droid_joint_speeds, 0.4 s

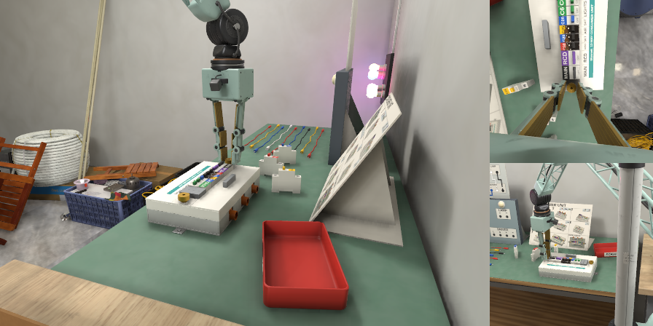R joints -51 54 83 0 43 -29, 602 704 944, 0 0 -100, -98 17 0, 31. Torso joints 223. Base. Camera 937 -92 1202, -32 89 -31, 94 34 0

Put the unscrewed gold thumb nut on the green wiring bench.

[-0.01, 0.02, -0.05, 0.00, 0.04, 0.56, 1.00, 0.000, 0.000, 0.000, 0.000]
